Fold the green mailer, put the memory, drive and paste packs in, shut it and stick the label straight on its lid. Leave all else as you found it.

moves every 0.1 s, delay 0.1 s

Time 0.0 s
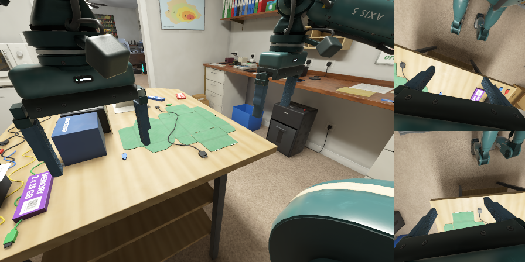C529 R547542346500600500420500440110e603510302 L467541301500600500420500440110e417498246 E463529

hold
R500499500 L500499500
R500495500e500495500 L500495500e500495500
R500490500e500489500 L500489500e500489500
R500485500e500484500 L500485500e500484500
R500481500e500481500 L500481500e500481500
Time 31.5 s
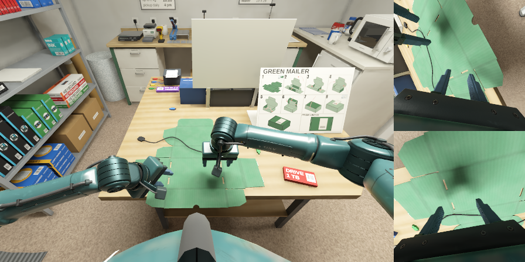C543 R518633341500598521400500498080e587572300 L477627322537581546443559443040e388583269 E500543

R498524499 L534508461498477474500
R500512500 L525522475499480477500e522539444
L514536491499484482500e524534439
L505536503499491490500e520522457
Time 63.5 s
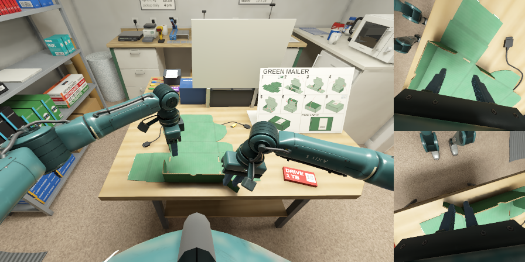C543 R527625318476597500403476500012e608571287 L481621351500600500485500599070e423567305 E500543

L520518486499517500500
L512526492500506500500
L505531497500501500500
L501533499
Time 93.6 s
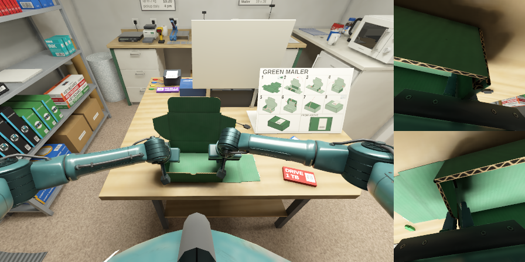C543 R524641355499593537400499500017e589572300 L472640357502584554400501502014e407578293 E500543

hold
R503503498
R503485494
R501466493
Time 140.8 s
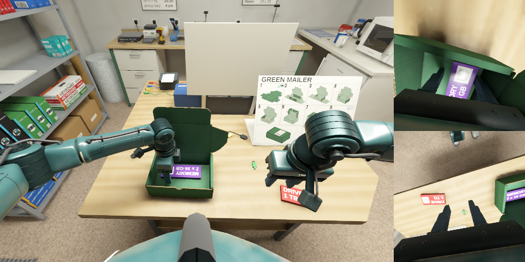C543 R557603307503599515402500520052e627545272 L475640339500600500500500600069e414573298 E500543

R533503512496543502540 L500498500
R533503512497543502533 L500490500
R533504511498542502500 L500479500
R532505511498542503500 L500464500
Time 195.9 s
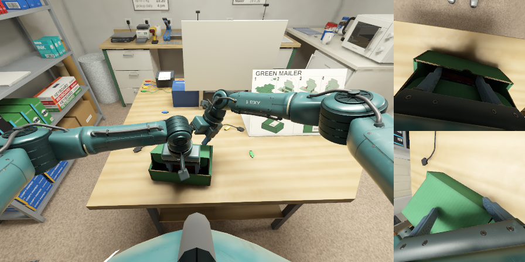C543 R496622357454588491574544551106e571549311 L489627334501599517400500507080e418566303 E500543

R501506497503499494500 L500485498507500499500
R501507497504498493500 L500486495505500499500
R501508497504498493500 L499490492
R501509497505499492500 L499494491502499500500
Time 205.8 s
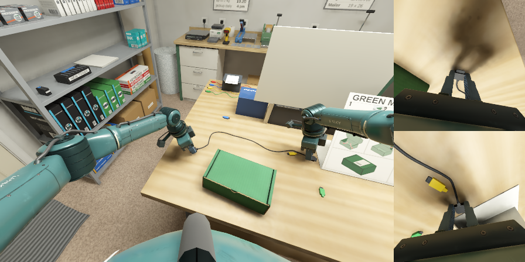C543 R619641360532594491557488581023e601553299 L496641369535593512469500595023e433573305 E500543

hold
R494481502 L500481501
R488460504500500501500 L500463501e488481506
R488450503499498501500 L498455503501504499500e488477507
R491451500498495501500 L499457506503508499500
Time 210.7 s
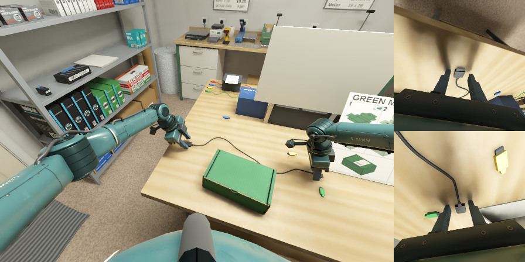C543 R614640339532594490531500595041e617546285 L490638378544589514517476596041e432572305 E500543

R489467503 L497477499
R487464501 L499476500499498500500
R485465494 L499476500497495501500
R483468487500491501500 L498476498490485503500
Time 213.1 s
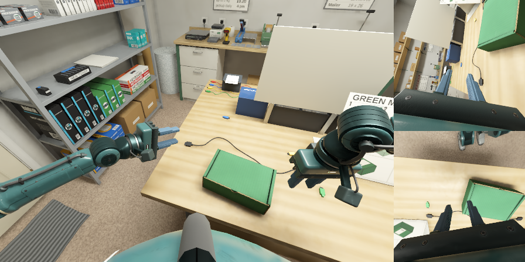C543 R568603306500599511400500500036e631534261 L484600350575527561485596475035e388584266 E500543

L495497496504486492500e522538466
L496499498502491495500e516524478
hold
hold
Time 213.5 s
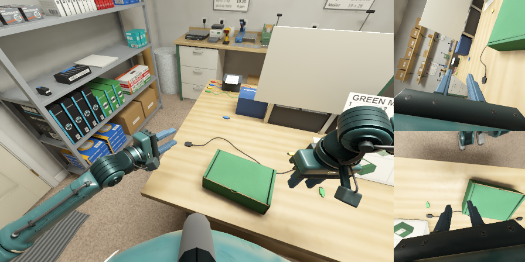C543 R568603306500599511400500500036e631534261 L482599348564516575500598479035e395599253 E500543

hold
L500500500
B500501499
B499503496
B499505494
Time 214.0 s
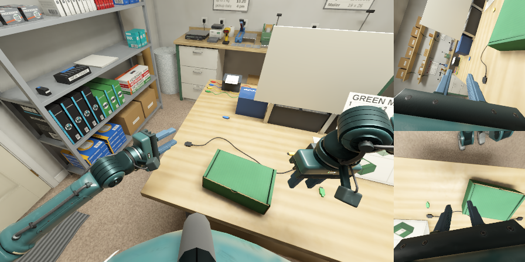C543 R568603306500599511400500500036e631534261 L482599348564516575500598479035e395599253 E500543

B499506492
B498508489
B498510487
B498512485
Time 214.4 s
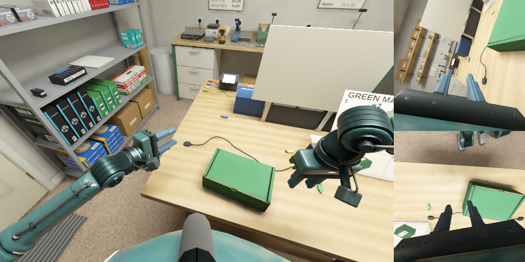C543 R568603306500599511400500500036e631534261 L482599348564516575500598479035e395599253 E500543

R500500500 B497514482
B496516480
B496518478
B497520475
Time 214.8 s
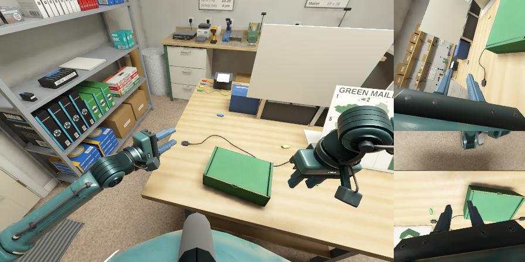C543 R568603306500599511400500500036e632534262 L482599348564516575500598479035e396599253 E500543

B497521473
B496522472
B495524470
B495526467
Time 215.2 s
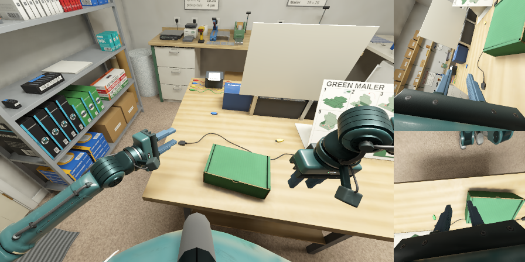C543 R568603306500599511400500500036e632534262 L482599348564516575500598479035e396599252 E500543

B495527465
B495528464
B495530463
B495531461
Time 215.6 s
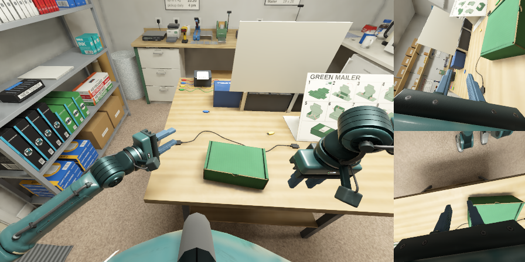C543 R568603306500599511400500500036e632534263 L482599348564516575500598479035e397599252 E500543

B494533459
B494534457
B494535456
B494535455
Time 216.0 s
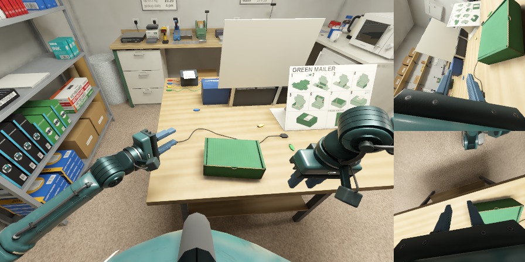C543 R568603306500599511400500500036e633534263 L482599348564516575500598479035e397599252 E500543

B494536454
B494537453
B493538452
B493539451
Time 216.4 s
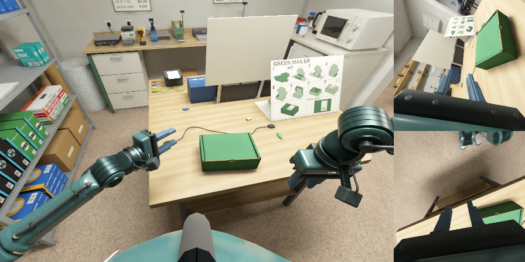C543 R568603306500599511400500500036e633534263 L482599348564516575500598479035e397599252 E500543

B494540450
B494540450
B493540450
B493540449
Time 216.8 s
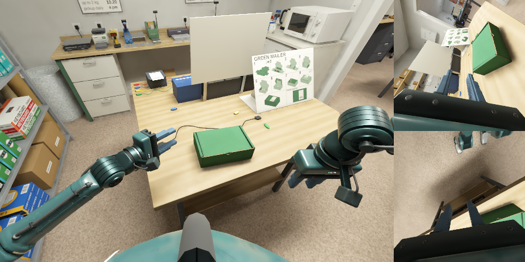C543 R568603306500599511400500500036e631534260 L482599348564516575500598479035e395599253 E500543

B493540449
B493540449
B494541449
B494541449
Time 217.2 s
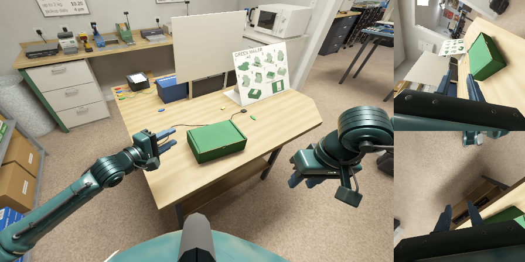C543 R568603306500599511400500500036e631534261 L482599348564516575500598479035e395599254 E500543

B493541449
B493540449
B493539449
B494539450
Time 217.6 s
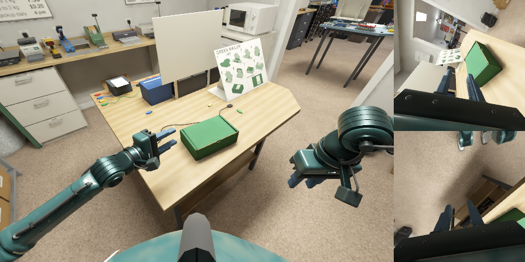C543 R568603306500599511400500500036e633534264 L482599348564516575500598479035e397599252 E500543

B494539451
B494538452
B493537453
B493537454
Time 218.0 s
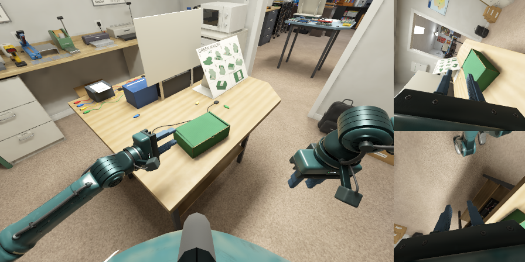C543 R568603306500599511400500500036e631534260 L482599348564516575500598479035e395599253 E500543

B494536455
B494535456
B494533457
B494532459
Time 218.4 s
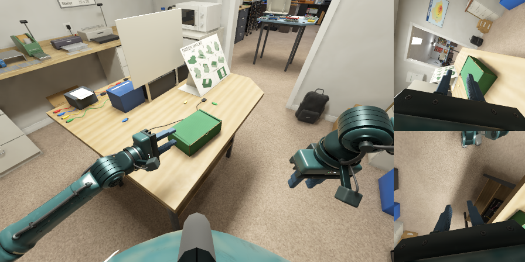C543 R568603306500599511400500500036e633534263 L482599348564516575500598479035e397599252 E500543

B495531461
B495531462
B495529463
B495527465
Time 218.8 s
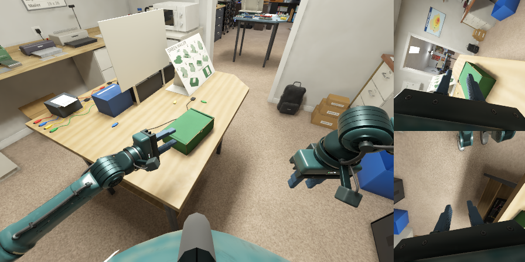C543 R568603306500599511400500500036e632534260 L482599348564516575500598479035e396599253 E500543

B495526467
B495525469
B496523471
B496521474
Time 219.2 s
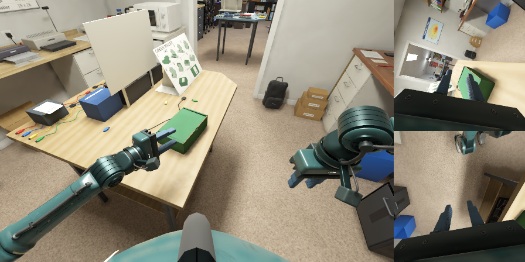C543 R569603306500599511400500500036e632534261 L482599348564516575500598479035e396599254 E500543

B496519476
B497518477
B497516479
B497514482
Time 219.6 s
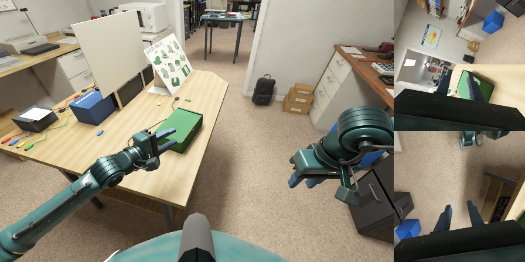C543 R568603306500599511400500500036e632534261 L482599348564516575500598479035e396599253 E500543

B497512484
B498511486
B498509489
B499507492
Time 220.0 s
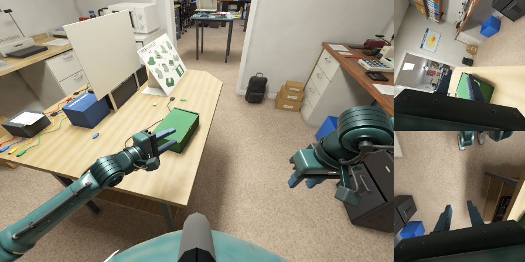C543 R568603306500599511400500500036e632534261 L482599348564516575500598479035e396599253 E500543

B499505494
B499503496
hold
hold
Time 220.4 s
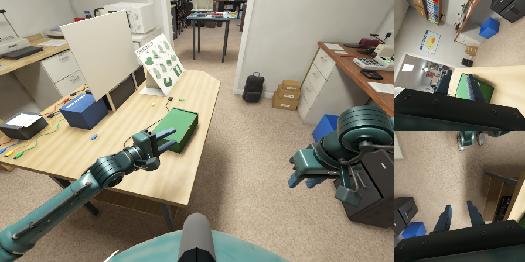C543 R568603306500599511400500500036e632534261 L482599348564516575500598479035e396599254 E500543

hold
hold
B500502501
B501506502
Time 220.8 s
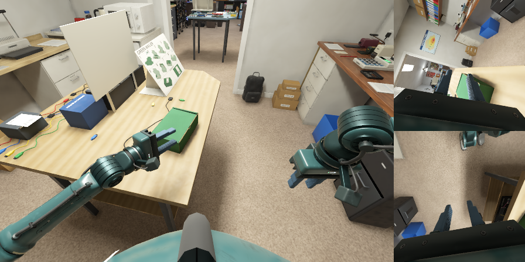C543 R568603306500599511400500500036e631534261 L482599348564516575500598479035e395599253 E500543

B503511503
B504515504
B505519505
B505523506
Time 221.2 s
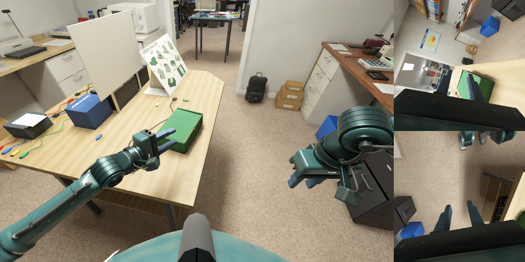C543 R568603306500599511400500500036e632534260 L482599348564516575500598479035e396599253 E500543

B506526507
B507529508
B508531509
B508534510
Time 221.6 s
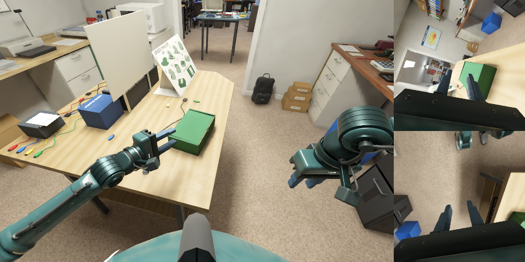C543 R568603306500599511400500500036e633534260 L482599348564516575500598479035e397599253 E500543

B508535510
B508536510
B508537511
B509538511
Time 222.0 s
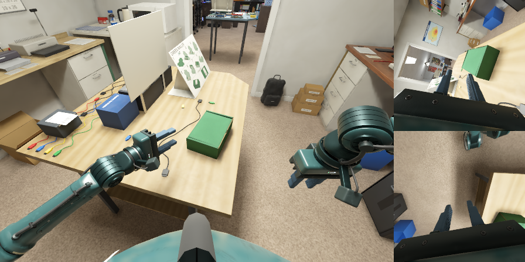C543 R568603306500599511400500500036e634534260 L482599348564516575500598479035e398599253 E500543

B509537511
B509536510
B508535510
B508533509
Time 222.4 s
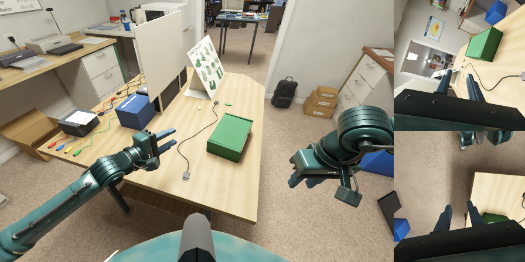C543 R568603306500599511400500500036e634534260 L482599348564516575500598479035e397599253 E500543

B507531509
B506528508
B506525507
B505522506
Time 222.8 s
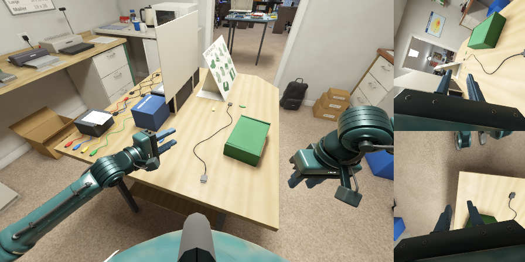C543 R568603306500599511400500500036e632534261 L482599348565516575500598479035e396599254 E500543

B504518505
B503513504
B503509503
B502505502
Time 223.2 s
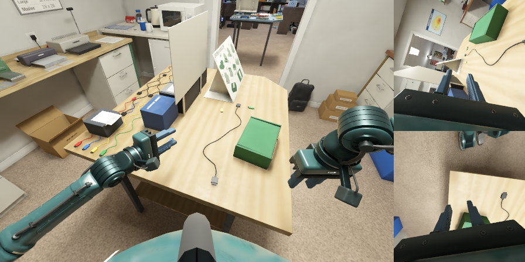C543 R569603306500599511400500500036e632534260 L482599348565516575500598479035e396599254 E500543

hold
hold
hold
hold
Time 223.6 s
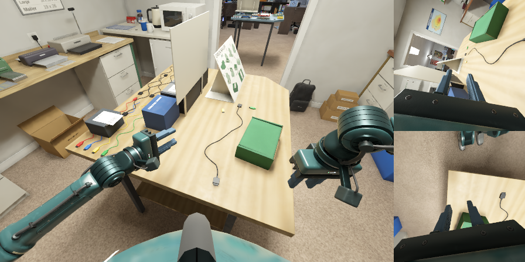C543 R568603306500599511400500500036e631534261 L482599348564516575500598479035e395599254 E500543

hold
L476503509499489499500
L452506517497478499500
L442508519496474499500
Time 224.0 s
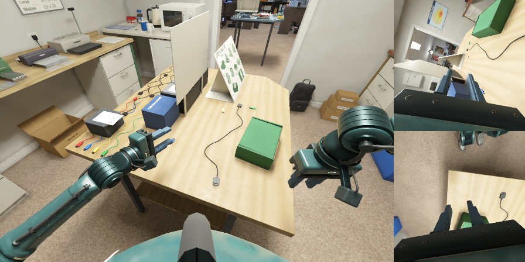C543 R568603306500599511400500500036e631534260 L475599351556517581503597477035e397601251 E500543

L441508519497473499500e529522476
L441508519497473498500
L440508518497473498500
L440509518497473498500
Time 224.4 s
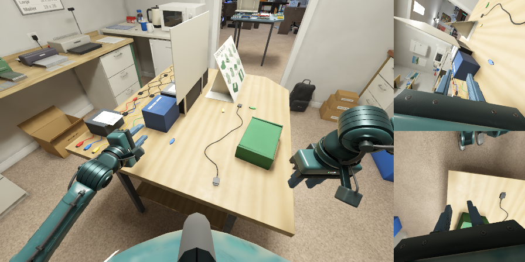C543 R568603306500599511400500500036e631534261 L450602359522520596515596476035e408610240 E500543

L442509518497473498500e540514506
L443509520497472498500e541511516
L446512523497472498500e544508526
L456516530497473498500
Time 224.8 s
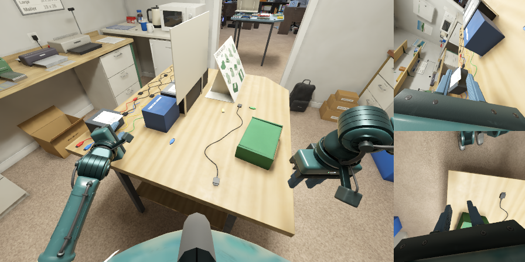C543 R568603306500599511400500500036e631534261 L425606367483524596527594481035e425617242 E500543

L468519537497475498500
L484521543498481498500e545486552
L497520544499488499500e529482547
L501512528e515487529
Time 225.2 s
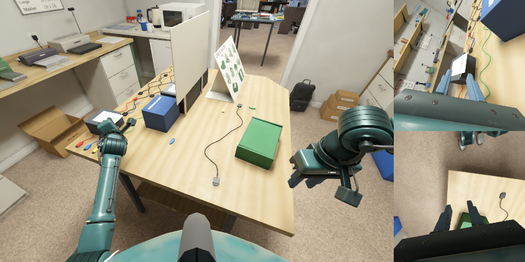C543 R568603306500599511400500500036e631534261 L413616386454528584535593488035e447613266 E500543

L501504510
hold
L501499500
hold
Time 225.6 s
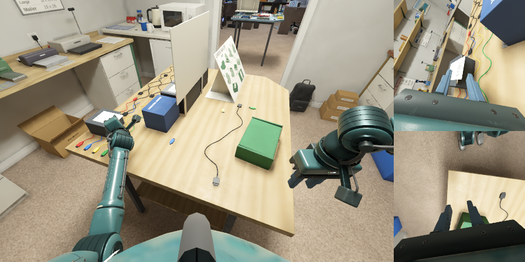C543 R568603306500599511400500500036e631534261 L413617388453528583535593489035e449611269 E500543

hold
L493508511500500501500
L486515522
L486514523501500502500
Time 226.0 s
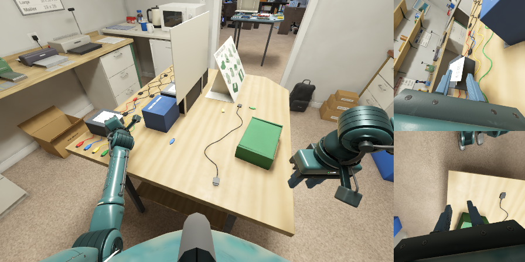C543 R568603306500599511400500500036e631534261 L411620392452528583535593488035e448611270 E500543

L489510519501500502500
L492505513
L495502508
hold
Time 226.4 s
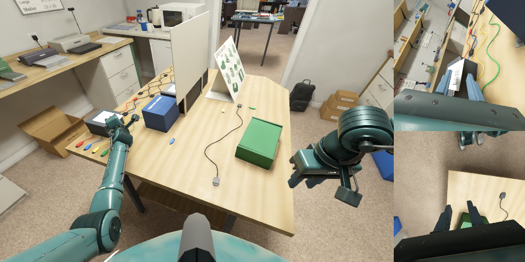C543 R568603306500599511400500500036e631534261 L406623399452526584533594489035e446606278 E500543

hold
hold
L500500500500500500465
hold
hold
